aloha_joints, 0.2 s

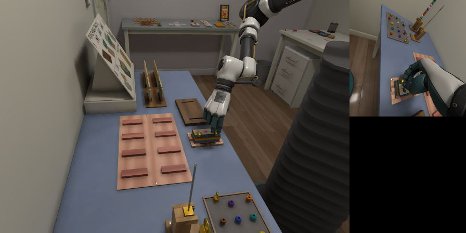R joints -45 53 116 22 -28 25, 265 -384 827, 0 -1 -100, 98 19 0, 4, tips 16 38 124, 24 57 125, 6 56 125, -10 40 66, -21 39 60. Torso joints 435. Base. Camera 892 -176 1310, -70 -44 -57, -56 82 5
[-0.791, 0.931, 2.024, 0.388, -0.484, 0.433, 0.04, 0.016, 0.038, 0.124, 0.024, 0.057, 0.125, 0.006, 0.056, 0.125, -0.010, 0.040, 0.066, -0.021, 0.039, 0.060, 0.435, 0.000, 0.000, 0.000]

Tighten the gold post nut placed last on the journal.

[-0.801, 1.067, 2.012, 0.748, -0.397, 0.037, 0.04, 0.016, 0.037, 0.124, 0.024, 0.056, 0.125, 0.006, 0.056, 0.125, -0.010, 0.040, 0.067, -0.021, 0.039, 0.060, 0.435, 0.000, 0.000, 0.000]
